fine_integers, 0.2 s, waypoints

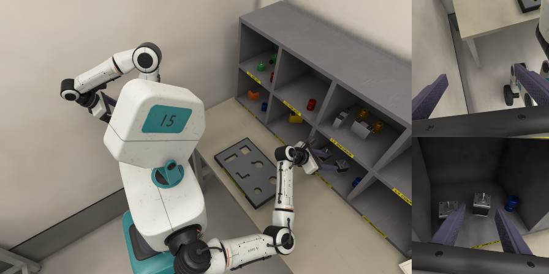R 718 -80 921, 84 -18 -51, -20 -98 0, 57. L -1 401 1061, 53 2 -85, 4 -100 0, 128. Camera 53 -430 1847, 21 59 -78, 92 -40 -5
71788,-8050,92103,26291,-2695,15011,5745,-130,40147,106066,-30087,-638,-8668,12800

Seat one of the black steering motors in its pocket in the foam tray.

72909,-8502,92248,26206,-2793,15102,5745,-130,40110,106048,-30088,-636,-8671,12800
